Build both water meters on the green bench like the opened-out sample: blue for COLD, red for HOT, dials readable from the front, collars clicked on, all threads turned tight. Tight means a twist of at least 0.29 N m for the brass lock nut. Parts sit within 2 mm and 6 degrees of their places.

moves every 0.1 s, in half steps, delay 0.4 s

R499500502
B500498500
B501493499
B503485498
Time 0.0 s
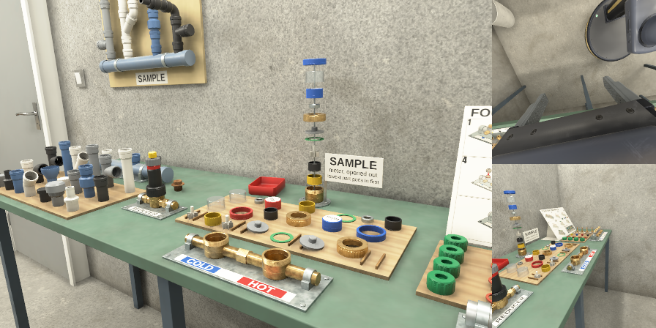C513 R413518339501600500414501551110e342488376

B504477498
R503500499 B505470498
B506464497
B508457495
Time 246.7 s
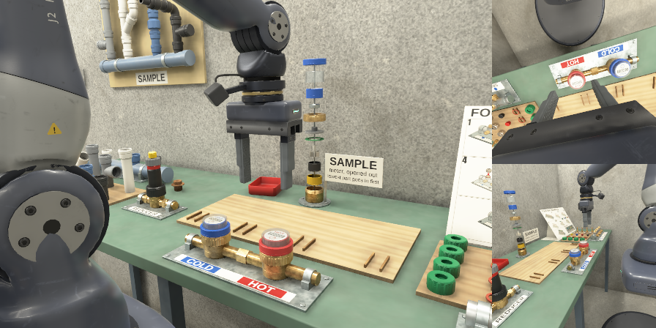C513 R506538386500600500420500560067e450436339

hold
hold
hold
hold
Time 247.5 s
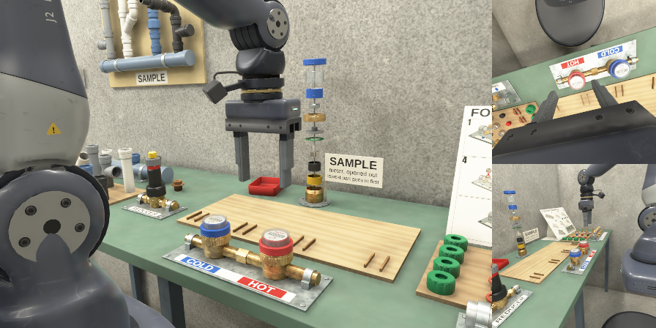C513 R506537386500600500420500560067e450436339

done
